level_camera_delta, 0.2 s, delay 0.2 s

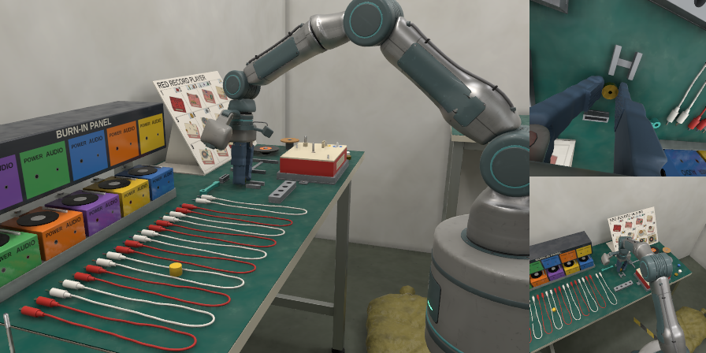R -71 366 1202, -4 99 -14, -34 -14 -93, 23. Base. Camera 382, 0 29 96, 100 1 0

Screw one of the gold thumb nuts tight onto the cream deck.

R536453531500464500477
